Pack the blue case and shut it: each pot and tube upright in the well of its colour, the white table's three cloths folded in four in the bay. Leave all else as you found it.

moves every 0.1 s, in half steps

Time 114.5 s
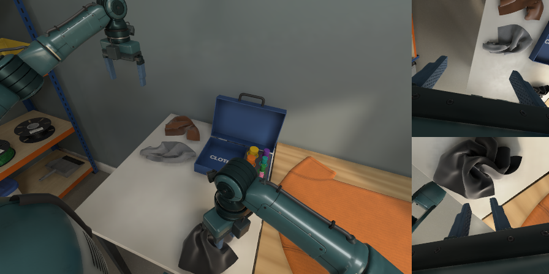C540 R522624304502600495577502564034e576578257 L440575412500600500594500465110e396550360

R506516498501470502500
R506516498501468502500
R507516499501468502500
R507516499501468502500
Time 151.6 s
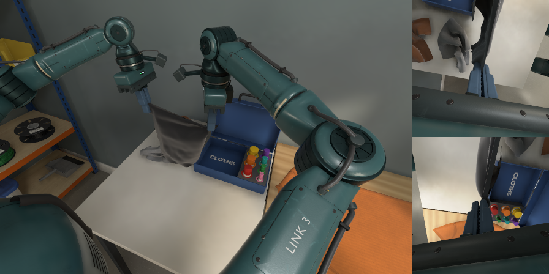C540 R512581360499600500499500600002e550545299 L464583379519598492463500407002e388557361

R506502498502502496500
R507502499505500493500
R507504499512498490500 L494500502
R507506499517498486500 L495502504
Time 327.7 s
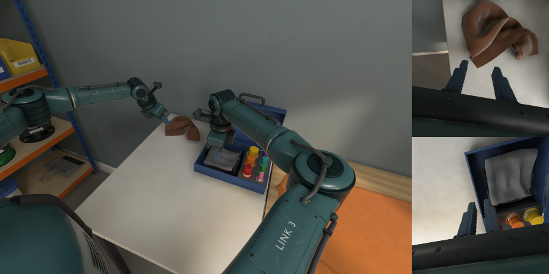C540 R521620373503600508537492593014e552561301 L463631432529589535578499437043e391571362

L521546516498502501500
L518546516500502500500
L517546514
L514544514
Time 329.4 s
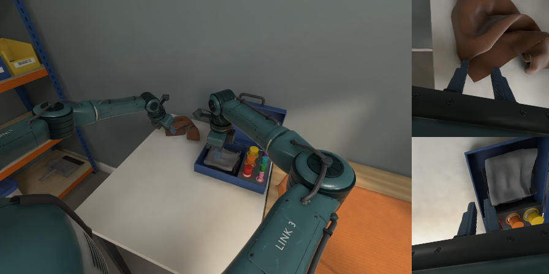C540 R521620373503600508537492593014e552561301 L468645435525590537583500445040e406579360

L498500494498482501500
L499502496500482500500
L502504496500482500500
L500506500500482500500
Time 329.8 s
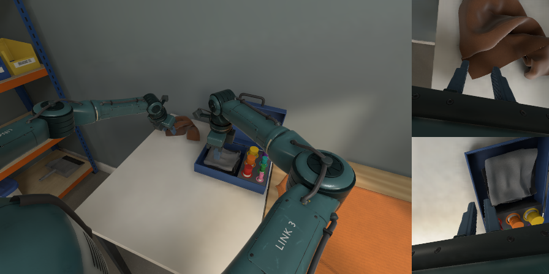C540 R521620373503600508537492593014e552561301 L468645435519590540590500456040e406579360

L503506503
L502506506498496501500
L504504505
L502502506
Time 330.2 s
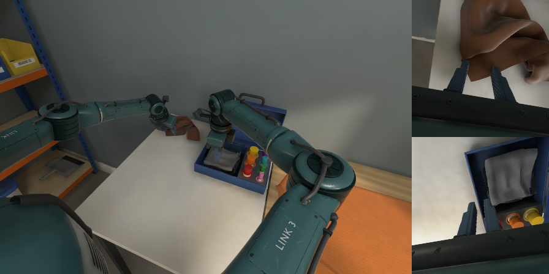C540 R521620373502600508537492593014e552561301 L469647436517590540591500460040e410580360

hold
hold
L500500500
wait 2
L500504500
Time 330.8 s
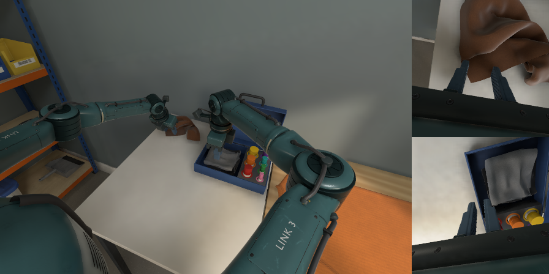C540 R521620373503600508537492593014e552561301 L469647436518590540591500459040e411580359

L500506500
L500508500
L500508500
L502508499
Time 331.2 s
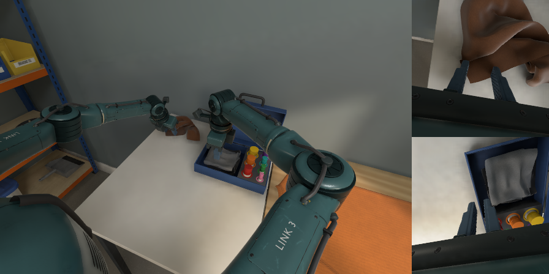C540 R521620372503600508537492593014e552561301 L469648436518590540591500459040e411581359

L499508498
L499510498
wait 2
L499510498500500500490
L499510498500500500490
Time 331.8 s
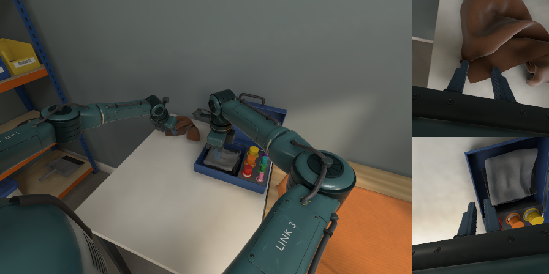C540 R521620372503600508537492593014e552561301 L469648436518590541591500460038e411581359

L500510500498500501490
L500510500498500501490
L500508497497500500490
L499510498497500500490
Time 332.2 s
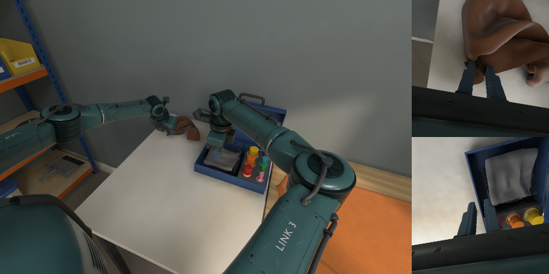C540 R521620372502600508537492593014e552561301 L469648436518590541591500460020e411581359

L499510498500500500490
L500510497500500500494
L499510498498500501495
hold
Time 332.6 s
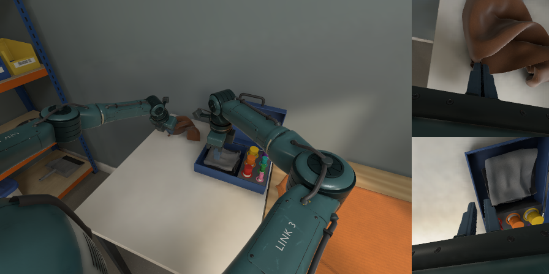C540 R520620372503600508537492593014e552561301 L469648436518590541592500460002e411581359

hold
hold
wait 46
R499500498501500502514 L499500496
R497498497502502506500 L499488493496500501500
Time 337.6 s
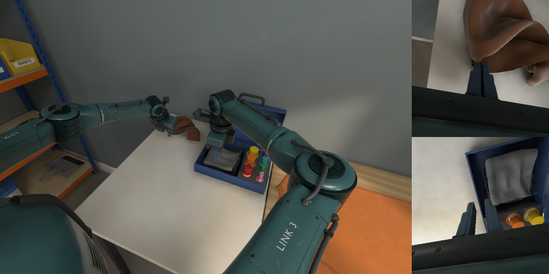C540 R520620372502600509537491593021e552561301 L469648436517590540591500460002e411581359

R496494493505504512500 L498466491496498501500
R494490487506506516500 L498444486494496502500
R490488482507506520500 L498430478493496504500
R489488481509506524500 L497422474491494502500
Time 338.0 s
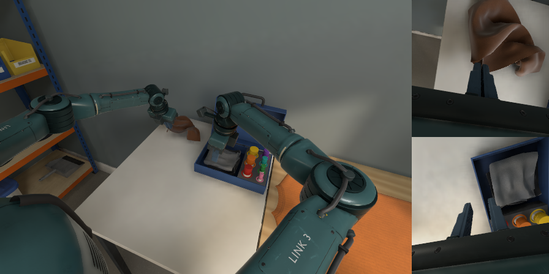C540 R519618370491599512541492591028e557562296 L468637433515592537592500462002e407574361

R489488481509508526500e535508458 L497422469487490503500
R489486481509508526500e531506462 L496422464483484504500
R489484481509508526500 L500424459483480504500
R489486481508508525500 L500426456483480504500e507452496
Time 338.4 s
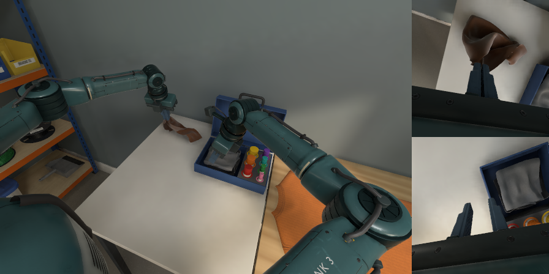C540 R516614365472594521549495587028e564564288 L468619424509596527597498474002e406565361

R489488481509508524500 L500428453481478505500
R486488480510506525500 L498428454481478505500
R488488479509506526500 L497428453480478504500
R488490479508508525500 L497428453480478504500
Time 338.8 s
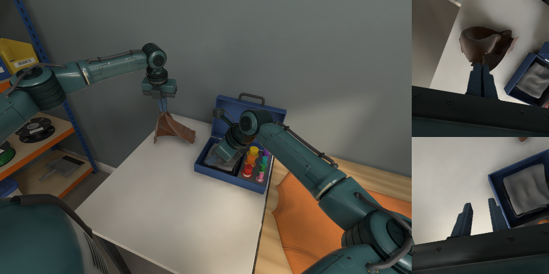C540 R514612361459586529553498585028e570568279 L468605416503599516599499488002e408556360

R485490476511510522500 L497436450481478503500
R484492472515510521500 L496444449480478501500
R484492469517510520500 L493452448479478497500
R483492467517512520500 L495456450479478497500e486476496
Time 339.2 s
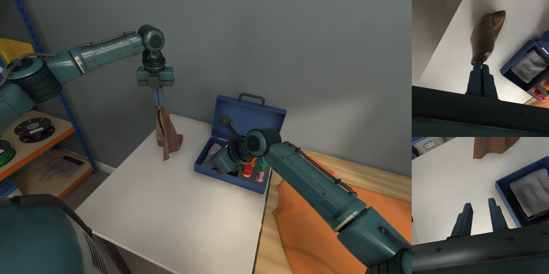C540 R510610354448574542561498579028e574572267 L467591403502600500600498507002e408551359

R483494467515512518500 L493458448479478497500
R482496466515512518500 L495458447479478497500
R482496466515512518500 L493460448479478497500
R482496466517512520500 L493460448479476497500
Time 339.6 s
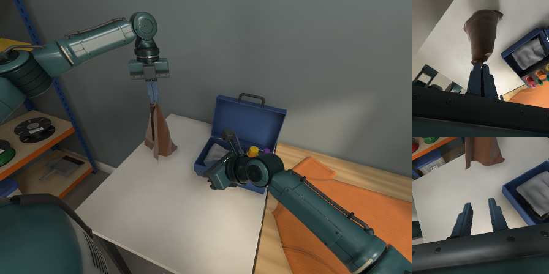C540 R506609347443561555568498573028e577574255 L466582392506599485597498524002e404547358

R482496466517512520500 L495460447478476495500
R483498464515512518500 L495458447479478494500
R484496469514510517500 L494462453482480497500
R485496473513508513500 L495468460485484497500
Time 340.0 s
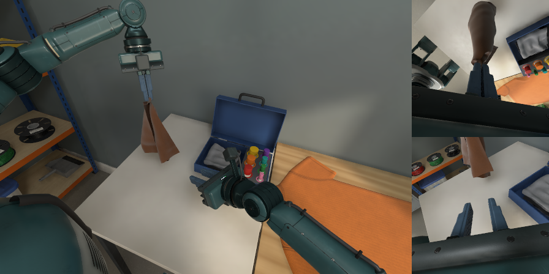C540 R503608340441546567574499567028e577575243 L464573381512595473592499540002e398545359

R491498479509506511500 L497478471487488497500e483492498
R494500487505504506500 L499486483492492499500
R496500495503502503500 L499494493
hold
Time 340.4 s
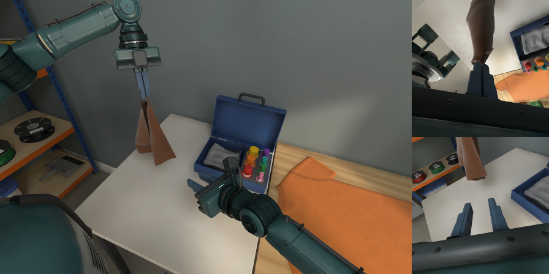C540 R502608338441541570576500565028e577575239 L464571378515594469590501544002e396544358

L500500500499500498500
hold
hold
hold
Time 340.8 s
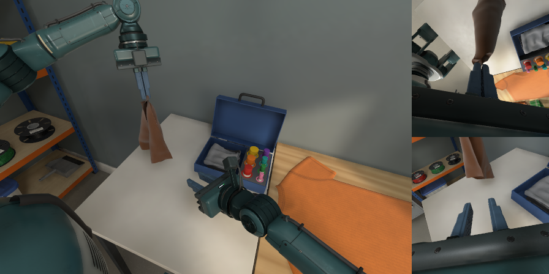C540 R502608338441541570576500565028e577576239 L464571378515594468590500544002e396544358

hold
hold
hold
hold
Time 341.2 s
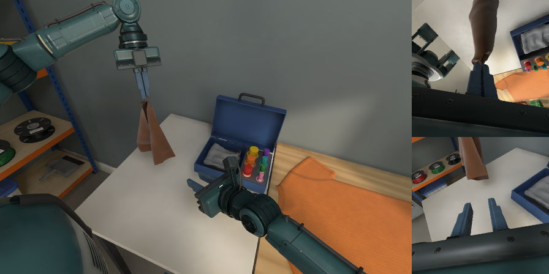C540 R502608338441541570576500565028e577576239 L464571378515594468590500544002e396544358

hold
hold
hold
hold
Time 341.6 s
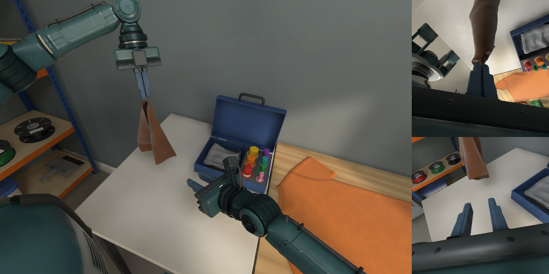C540 R502607338441541570576500565028e577576239 L464571378515594468590500544002e396544358

hold
hold
hold
hold
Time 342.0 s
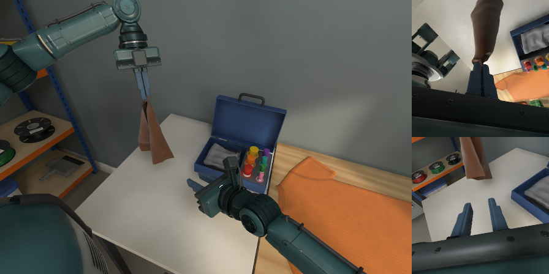C540 R502607338441541570576500565028e577576239 L464571378515594468590500544002e396544358

hold
hold
hold
hold
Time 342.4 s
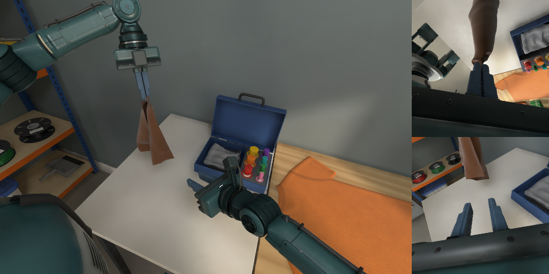C540 R502608338441541570576500565028e577576239 L464571378515594468590500544002e396544358

hold
hold
hold
hold
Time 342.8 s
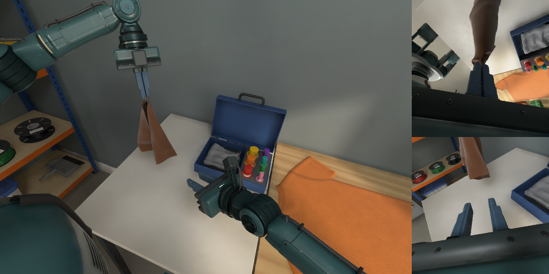C540 R502608338441541570576500565028e577576239 L464571378515594468590500544002e396544358

hold
hold
hold
hold
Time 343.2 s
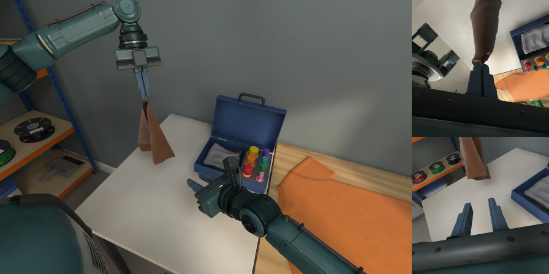C540 R502608338441541570576500565028e577576239 L464571378515594468590500544002e396544358

hold
hold
hold
hold
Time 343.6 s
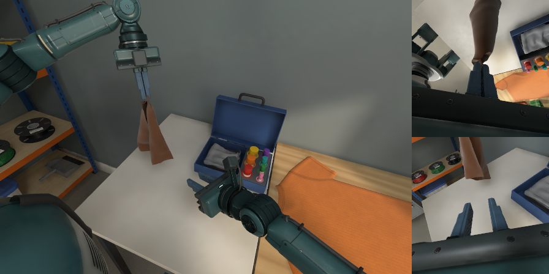C540 R502608338441541570576500565028e577576239 L464571378515594468590500544002e396544358

hold
hold
hold
hold
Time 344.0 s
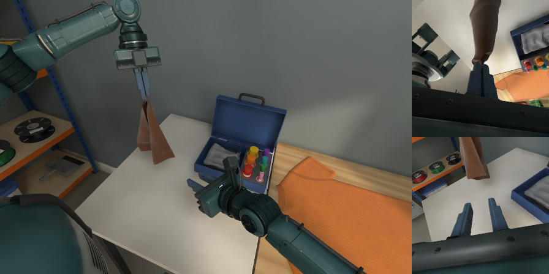C540 R502608338441541570576500565028e577576239 L464571378515594468590500544002e396544358

hold
hold
hold
hold
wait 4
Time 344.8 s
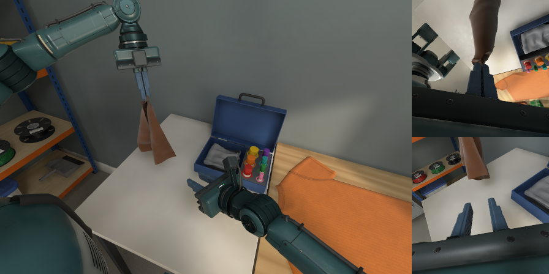C540 R502608338441541570576500565028e577576239 L464571378515594468590500544002e396544358

hold
hold
hold
hold
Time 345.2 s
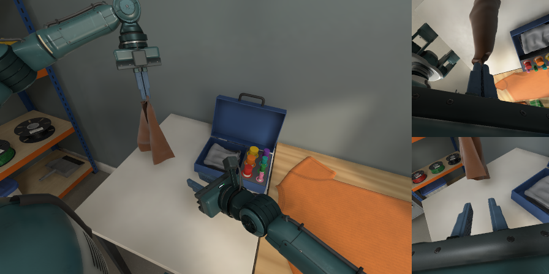C540 R502608338441541570576500565028e577576239 L464571378515594468590500544002e396544358

hold
R501500504501498502500
R498500510501494502500
R495502519501486502500
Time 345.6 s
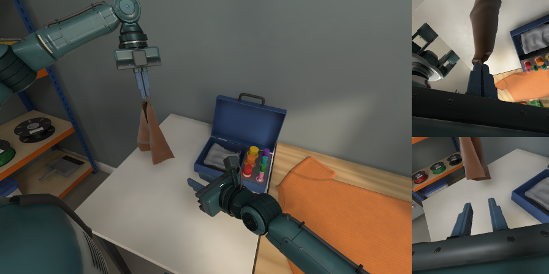C540 R502607339439540569575500566028e577576240 L464571378515594468590500544002e396544358

R493504526503482503500
R491506533505478506500
R489504537504474507500e496530548
R489502537505472509500
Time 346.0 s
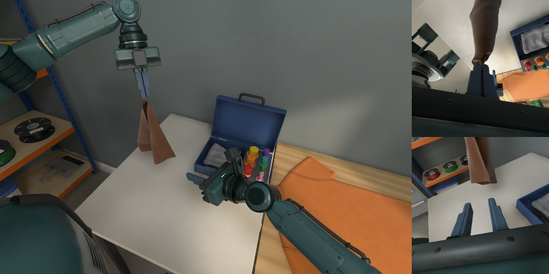C540 R500609346428536559563501577028e577581249 L464571378515594468590500544002e396544358

R489502537506472508500
R490504535506474508500
R487504534505474506500
R484506534504474507500
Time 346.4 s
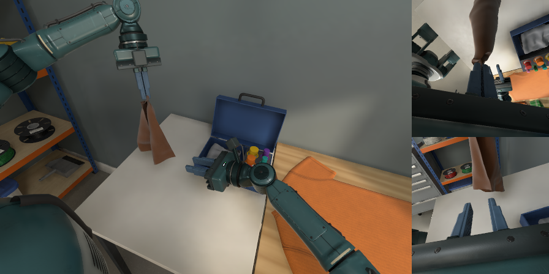C540 R498609353415530544546500589028e573589261 L464571378515594468590500544002e396544358

R483508535504474507500
R478508536505474509500
R474508535505474509500
R475510529502478509500
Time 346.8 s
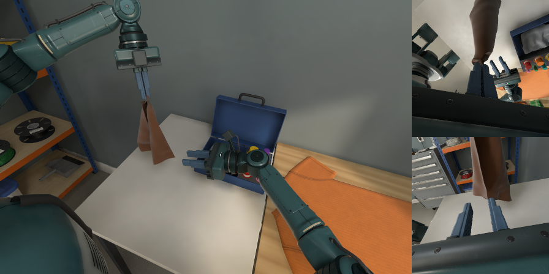C540 R493611361406523527528500596028e566596275 L464571378515594468590500544002e396544358

R478508524502482506500
R484506516501486504500e470518536
R491504510500492503500
R495504504500496500500
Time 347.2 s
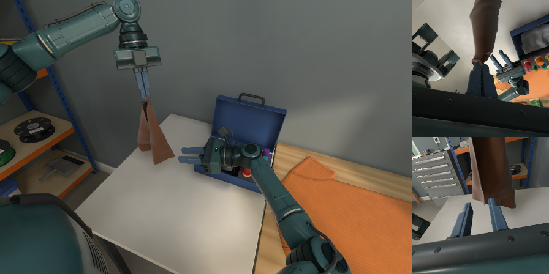C540 R490613365403519517517500599028e560600283 L464571378515594468590500544002e396544358

hold
R500500500500500500500
hold
hold
R497500503
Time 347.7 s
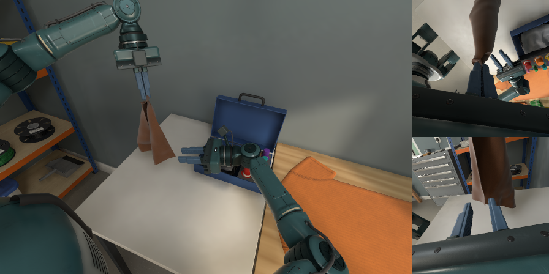C540 R489613365403519516516500599028e559600283 L464571378515594468590500544002e396544358

R494502502
R487502503
R481504503
R475504505
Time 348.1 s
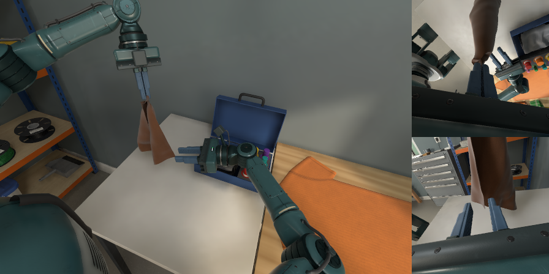C540 R486613366403519516516500599028e558601284 L464571378515594468590500544002e396544358

R474506506
R474504506
R474504506
R475504505
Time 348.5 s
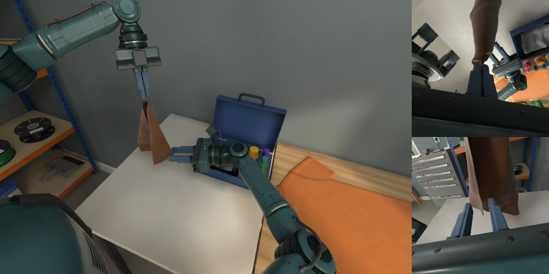C540 R481614367403519516516500599028e556602287 L464571378515594468590500544002e396544358

R478504505
R486504502
R491502502
hold
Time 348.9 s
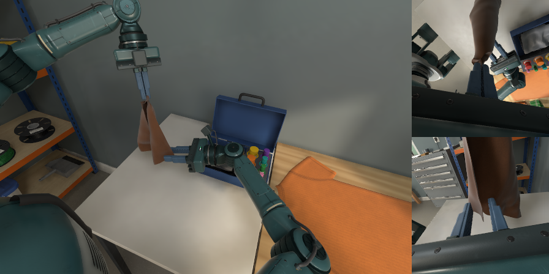C540 R478615368403519516516500599028e554603288 L464571378515594468590500544002e396544358

hold
hold
R500500500500500500472
hold
hold
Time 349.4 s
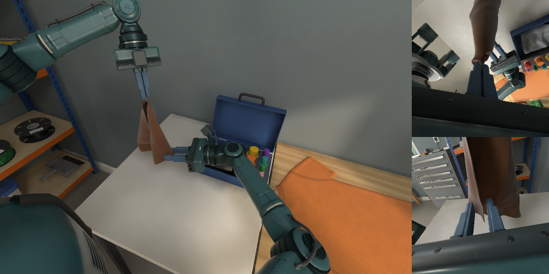C540 R478615368403519516516500599017e554603288 L464571378515594468590500544002e396544358

hold
hold
hold
hold
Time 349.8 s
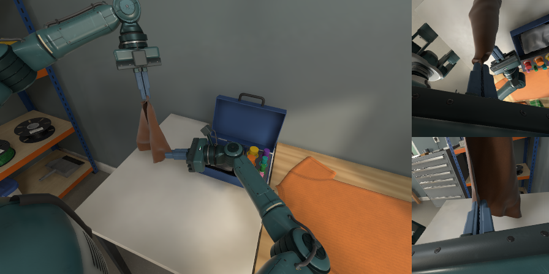C540 R478615368403519516516500599002e554603288 L464571378515594468590500544002e396544358

hold
hold
hold
hold
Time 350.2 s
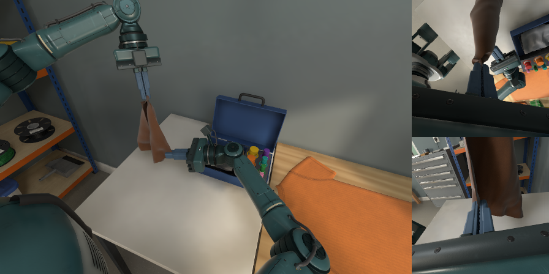C540 R478615368403519516516500599002e554603288 L464571378515594468590500544002e396544358

hold
hold
hold
hold
R503498497500500497500 L499500498502502499500
